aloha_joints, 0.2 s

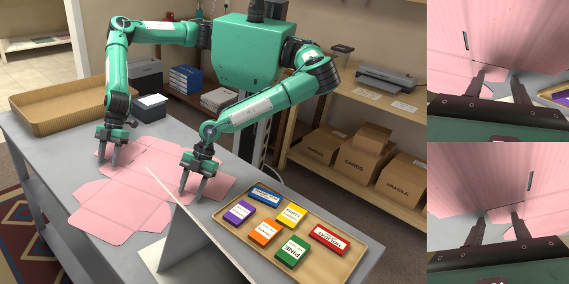R joints 100 28 -124 77 -95 40 -127, 790 -194 840, 48 11 -87, -6 99 9, 50. L joints 101 22 -125 81 76 -45 75, 768 133 840, 50 -3 -87, -7 100 -7, 50. Torso joints 562. Base. Camera 1412 532 1528, -75 -38 -55, -49 87 6
[1.771, 0.385, -2.181, 1.407, 1.328, -0.794, 1.304, 0.45, 1.745, 0.497, -2.156, 1.336, -1.661, 0.706, -2.211, 0.45, 0.562, 0.000, 0.000, 0.000]

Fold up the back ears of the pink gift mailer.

[1.760, 0.374, -2.178, 1.398, 1.321, -0.793, 1.312, 0.45, 1.737, 0.486, -2.157, 1.330, -1.669, 0.700, -2.199, 0.45, 0.562, 0.000, 0.000, 0.000]
